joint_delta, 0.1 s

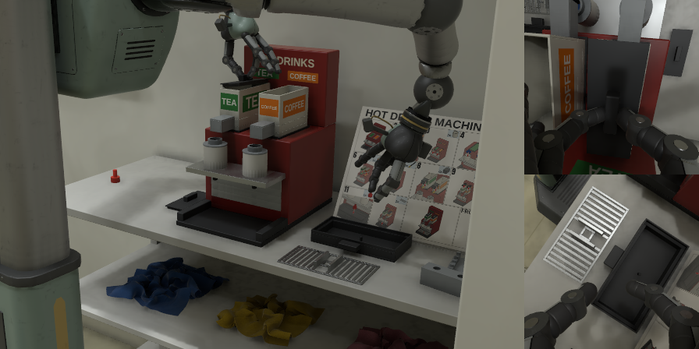R joints 83 49 -105 72 -72 26 72, 524 -323 151, -21 35 -91, 75 65 8, 28, tips 0 -24 144, 23 102 129, 0 22 146, -23 103 129. L joints 111 22 -113 83 -66 29 69, 600 80 344, -3 -22 -97, -9 97 -22, 7, tips 0 13 144, 23 -86 142, 0 -12 146, -23 -78 145. Torso joints 844. Base. Camera -630 -861 576, 77 56 -30, 59 -81 2

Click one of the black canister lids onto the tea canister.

R500499500498500501499501t500500500i500500500m500500500r500500500 L507474488491485487504493t500477487i500499500m500537477r500500500 B500500500
